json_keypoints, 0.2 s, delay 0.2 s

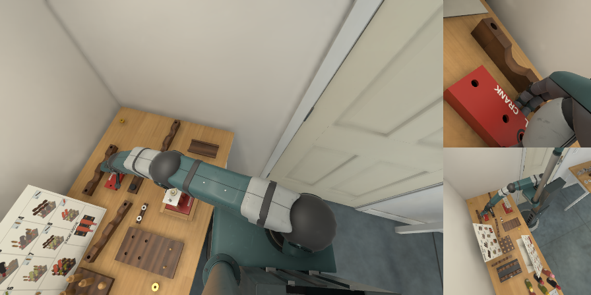R 292 697 18, 14 -2 -99, 15 99 0, 52, tips 15 13 124, 24 81 125, 6 80 125. Base. Head 4 64. Camera 2 178 929, 44 3 -90, 6 -100 0
{"arm": {"points": [275.9, 700.1, 136.6, 287.1, 661.3, 17.9, 297.7, 733.0, 17.6], "thumb": [15.3, 13.1, 124.3], "index": [23.5, 81.0, 125.2], "middle": [6.1, 80.2, 125.0]}, "base": [0.0, 0.0, 0.000], "head": [0.065, 1.110]}

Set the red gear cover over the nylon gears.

{"arm": {"points": [276.0, 700.2, 150.3, 288.2, 669.0, 31.5, 296.6, 725.9, 31.3], "thumb": [17.3, 42.1, 118.5], "index": [22.5, 65.0, 123.3], "middle": [6.1, 64.2, 121.5]}}
